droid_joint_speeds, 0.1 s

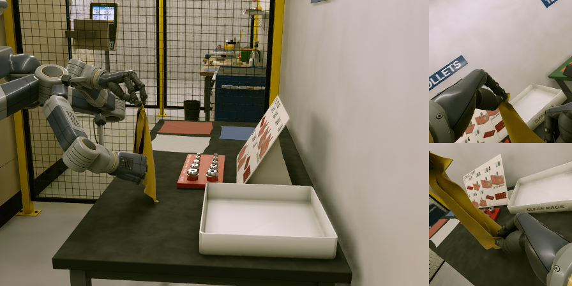R joints -54 98 115 107 -31 -93 -46, 481 20 131, -13 87 -48, 99 11 -8, 0, tips 15 41 124, 22 50 126, 5 48 126, -12 47 122, -28 49 110. L joints 34 77 -60 128 23 -80 56, 489 41 317, 67 -24 -71, -67 23 -71, 0, tips 13 -46 122, 22 -43 123, 6 -54 126, -10 -43 56, -22 -42 51. Torso joints 537. Base. Camera 771 -1197 554, -5 96 -27, 100 6 2

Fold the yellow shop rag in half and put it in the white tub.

[0.00, 0.00, 0.00, 0.00, 0.00, 0.00, 0.00, 1.00, 0.000, 0.000, 0.000, 0.000, 0.000, 0.000, 0.000, 0.000, 0.000, 0.000, 0.000, 0.000, 0.000, 0.000, 0.000, 0.00, 0.00, 0.00, 0.00, 0.00, 0.00, 0.00, 1.00, 0.000, 0.000, 0.000, 0.000, 0.000, 0.000, 0.000, 0.000, 0.000, 0.000, 0.000, 0.000, 0.000, 0.000, 0.000, 0.000, 0.000, 0.000, 0.00]
